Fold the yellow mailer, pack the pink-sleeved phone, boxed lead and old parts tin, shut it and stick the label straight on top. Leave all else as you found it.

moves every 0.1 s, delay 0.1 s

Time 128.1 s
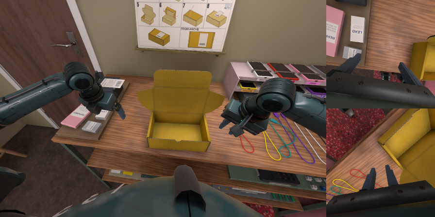C545 R557601320491596526420478556028e618566260 L440603342505598522597500477107e379563286 E508545

R513498489492513510500 L456501521494502502500
R512498490492513510500 L455501521494502502500
R512498490492513510500 L456501520494503502500
R513498489493513510500 L456501519494503502500
R513498489493512509500 L457501519495502502500
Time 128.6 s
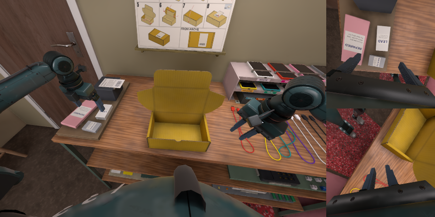C545 R563600314478596516441474576028e624563250 L416603354503600510596500472107e377559285 E508545

R512498490492512510500 L461504518495502502500
R512497490492513510500 L466509516494502502500
R513497490492513510500 L476517511496501502500
R513497490492513510500 L485524507
R513497490492513509500 L493531503
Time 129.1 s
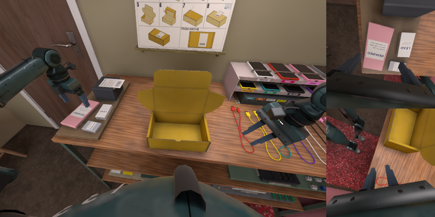C545 R570598308463592510467477591028e628558238 L396607363501600500595499469107e381560290 E508545

R512497490492512509500 L498533501
R512497491493512510500 L501521500
R513497491493513510500 L501507500
R513497490492513510500
R512497490492512510500
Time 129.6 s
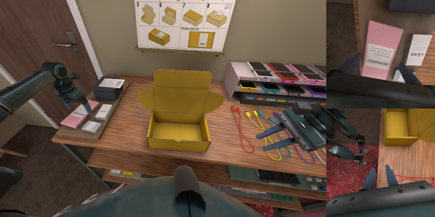C545 R577596302448585508494487599028e630551227 L395619364500600500595500469107e382564290 E508545

R512497491492512510500
R512497491493512509500
R507498494496507506500
hold
hold
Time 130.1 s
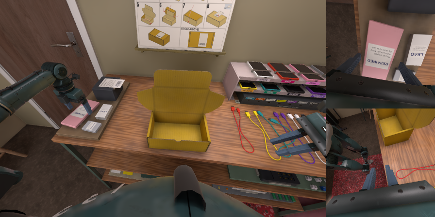C545 R583595298436576510515499599028e631542219 L395619364500600500595500469107e382564290 E508545

L499500503
R500500500 L499500505
hold
L500501501
L500505500
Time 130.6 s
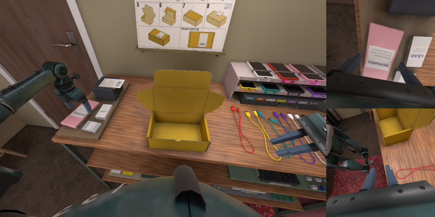C545 R583595298436576510515500599028e631542219 L394619365500600500595500469107e383564291 E508545

L500511500
L500513500e501502501
L500512500e501502501
L500507500
hold
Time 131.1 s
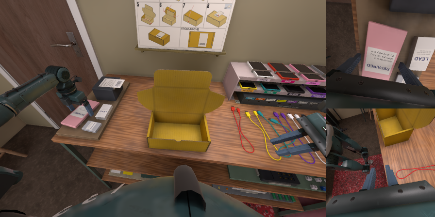C545 R583595298436576510515500599028e631542219 L394624365500600500595500469107e384565291 E508545

hold
hold
L500500500500500500497
hold
L500500500500500500497
